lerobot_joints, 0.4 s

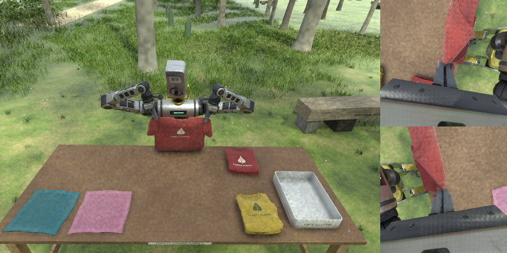R joints 132 52 -81 112 -46 97 -11, 304 -141 1052, 8 31 -95, 99 -10 5, 3. L joints 119 54 -69 111 -50 103 -18, 315 165 1040, 4 -32 -95, -100 0 -5, 4. Torso joints 227. Base. Camera 1556 -30 1803, -84 7 -54, 7 100 2
{"right_j1.pos": 131.6, "right_j2.pos": 51.7, "right_j3.pos": -81.4, "right_j4.pos": 112.3, "right_j5.pos": -46.1, "right_j6.pos": 96.6, "right_j7.pos": -11.5, "right_grip.pos": 3, "left_j1.pos": 118.5, "left_j2.pos": 54.2, "left_j3.pos": -69.4, "left_j4.pos": 111.5, "left_j5.pos": -49.9, "left_j6.pos": 103.0, "left_j7.pos": -17.8, "left_grip.pos": 3, "t1.pos": 226.6, "forward.pos": 0.0, "left.pos": 0.0, "turn_left.pos": 0.0}

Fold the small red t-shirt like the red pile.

{"right_j1.pos": 123.9, "right_j2.pos": 50.5, "right_j3.pos": -85.9, "right_j4.pos": 110.0, "right_j5.pos": -54.8, "right_j6.pos": 93.1, "right_j7.pos": -16.0, "right_grip.pos": 0, "left_j1.pos": 111.7, "left_j2.pos": 52.1, "left_j3.pos": -74.2, "left_j4.pos": 108.3, "left_j5.pos": -59.2, "left_j6.pos": 99.6, "left_j7.pos": -22.9, "left_grip.pos": 5, "t1.pos": 226.1, "forward.pos": 0.0, "left.pos": 0.0, "turn_left.pos": 0.0}
